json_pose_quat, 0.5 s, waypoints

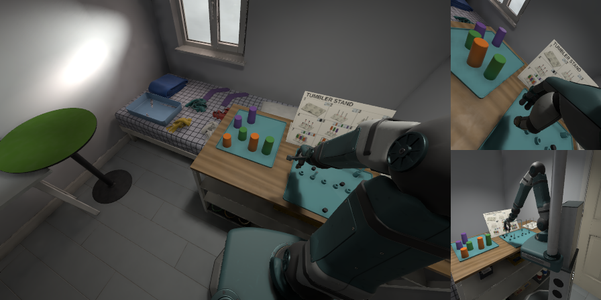R 468 -54 154, 0 1 -100, 98 -17 0, 24, tips 15 27 124, 24 66 126, 6 67 125. Base. Camera 13 188 769, 60 12 -79, 20 -98 0
{"arm": {"position": [0.468, -0.054, 0.154], "rotation": [0.002, -0.766, -0.642, -0.002], "gripper": 0.024, "thumb": [0.015, 0.027, 0.124], "index": [0.024, 0.066, 0.126], "middle": [0.006, 0.067, 0.125]}, "base": [0.000, 0.000, 0.000]}

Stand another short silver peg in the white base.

{"arm": {"position": [0.493, -0.176, 0.080], "rotation": [0.000, -0.839, -0.544, -0.003], "index": [0.024, 0.067, 0.125], "middle": [0.006, 0.066, 0.126]}}
